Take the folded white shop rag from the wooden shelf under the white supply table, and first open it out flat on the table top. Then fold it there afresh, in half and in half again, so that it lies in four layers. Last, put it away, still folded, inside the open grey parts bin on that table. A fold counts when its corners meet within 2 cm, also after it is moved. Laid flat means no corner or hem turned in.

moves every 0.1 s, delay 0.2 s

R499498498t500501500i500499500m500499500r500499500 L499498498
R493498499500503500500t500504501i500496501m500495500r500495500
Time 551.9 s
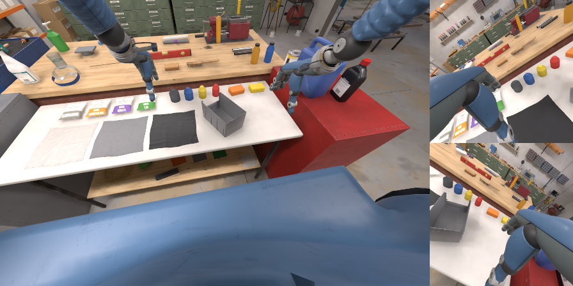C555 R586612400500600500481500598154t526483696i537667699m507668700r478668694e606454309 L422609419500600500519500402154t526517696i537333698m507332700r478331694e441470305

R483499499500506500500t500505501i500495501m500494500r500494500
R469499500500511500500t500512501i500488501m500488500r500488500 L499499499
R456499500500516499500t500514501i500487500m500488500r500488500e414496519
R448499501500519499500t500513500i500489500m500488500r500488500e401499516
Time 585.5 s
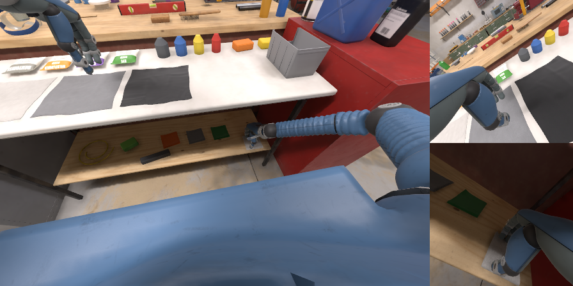C555 R568720414500600500486500599076t526524698i536626699m507626699r478626694e639581328 L388565389500600500519500402048t527462698i537389699m507388699r478387694e423441269

R484499496
Rt501500499
R497496499
R501492500t501501500i500499500r500498500
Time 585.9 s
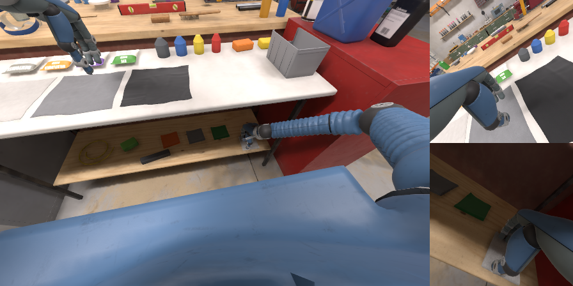C555 R561720413500600501486499599076t526524698i537626700m507626700r478626694e636582330 L388565389500600500519500402048t527462698i537389699m507388699r478387694e423441269

R505488502t500504500i500498499m500498499r500494500e503495500
R510485506499500500500t500508500i500495499m500497499e503491502
R518489513497500500500t500514499i500492499m500495499e501490504
R525493519495500500500t501514499i500492500m500495500r500498500
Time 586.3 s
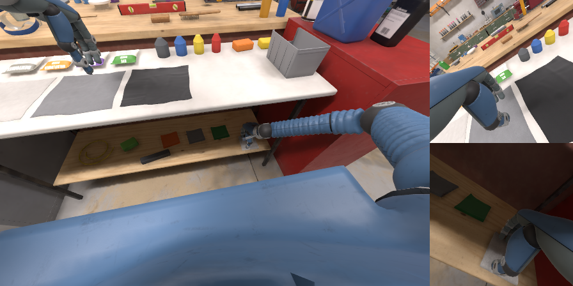C555 R562718413500600501486499599073t527526698i537625699m507625699r478623694e636581330 L388565389500600500519500402048t527462698i537389699m507388699r478387694e423441269

R532498523494500499500t500499501i500497501
R533499523495500499500t499499500m500499500r500497500
R528498521496500499500t500503500i500497500m500498500
R522498516t500499500i500499500m500501500
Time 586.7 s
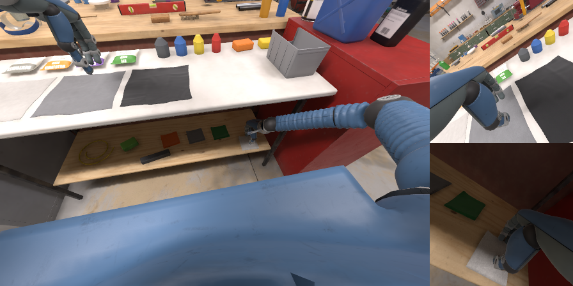C555 R570717418501600495485505599057t527536698i537618700m507620699r478620694e637577332 L388565389500600500519500402048t527462698i537389699m507388699r478387694e423441269

R513497510499501499500t500502500i500497499m500499500
R507498504t499495501i500501500m500498501
hold
hold
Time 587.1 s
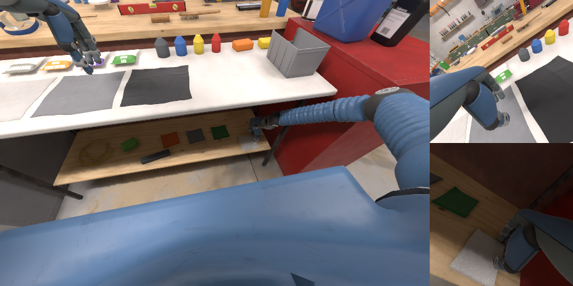C555 R577717423501600491485509599055t527536697i537615699m507619699r478618694e635572335 L388565389500600500519500402048t527462698i537389699m507388699r478387694e423441269

R500498499
Rt500499500
R500498500
R499500500
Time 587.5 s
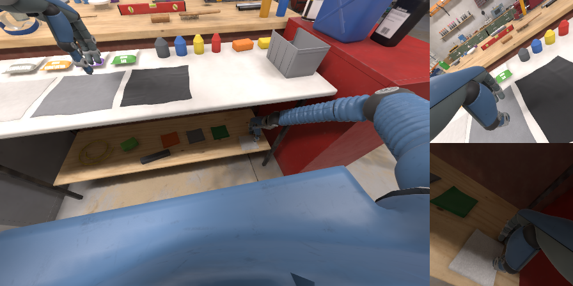C555 R578717424501600491486509599058t526533698i537617700m507617700r478618694e634572335 L388565389500600500519500402048t527462698i537389699m507388699r478387694e423441269

R498501500
R497502499
R497501500
Re495506501
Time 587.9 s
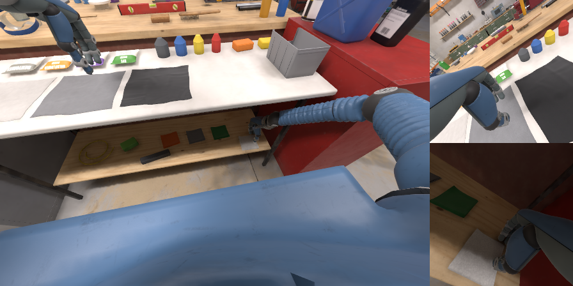C555 R577718424501600491486509599058t526533698i537617700m507617700r478618694e634573335 L388565389500600500519500402048t527462698i537389699m507388699r478387694e423441269

hold
R500498499
hold
hold
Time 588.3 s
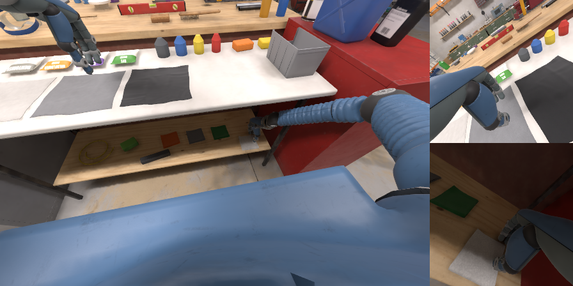C555 R577718424501600491486509599058t526533698i537617700m507617700r478618694e633574335 L388565389500600500519500402048t527462698i537389699m507388699r478387694e423441269

hold
hold
hold
R499498498
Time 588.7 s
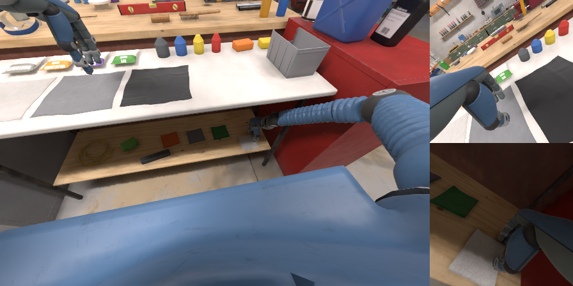C555 R577718424501600491486509599058t526533698i537617700m507617700r478618694e634574335 L388565389500600500519500402048t527462698i537389699m507388699r478387694e423441269

hold
hold
hold
R499500498
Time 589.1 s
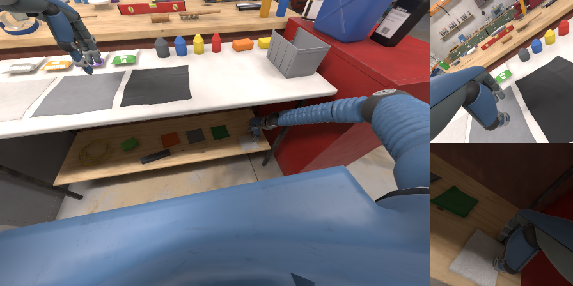C555 R577718424501600491486509599058t526533698i537617700m507617700r478618694e634574335 L388565389500600500519500402048t527462698i537389699m507388699r478387694e423441269

R498502498
R498502498
hold
hold
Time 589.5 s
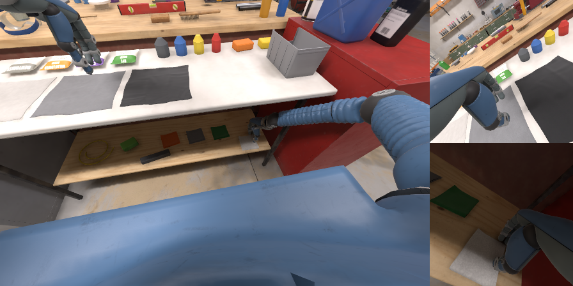C555 R576719424501600491486509599058t526533698i537617700m507617700r478618694e634574335 L388565389500600500519500402048t527462698i537389699m507388699r478387694e423441269

hold
R500500499
R500501499
R500502499
